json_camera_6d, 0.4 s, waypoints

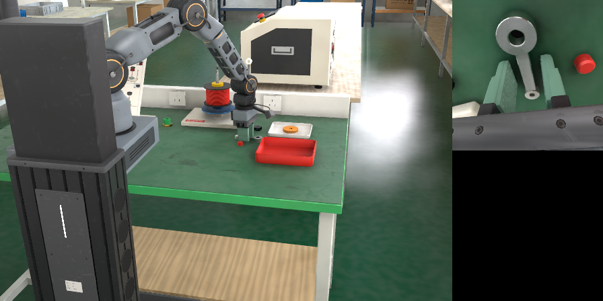R 70 -53 1788, 5 93 37, -41 36 -84, 31. Base. Camera 651, -2 -92 -38
{"arm": {"position": [0.070, -0.053, 1.788], "rotation": [0.910, 0.112, -0.399, -0.411, 0.359, -0.838], "gripper": 0.031}, "base": [0.000, 0.000, 0.000]}

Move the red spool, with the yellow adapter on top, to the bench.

{"arm": {"position": [0.049, -0.102, 1.746], "rotation": [0.930, -0.009, -0.367, -0.338, 0.372, -0.864], "gripper": 0.071}, "base": [0.000, 0.000, 0.000]}
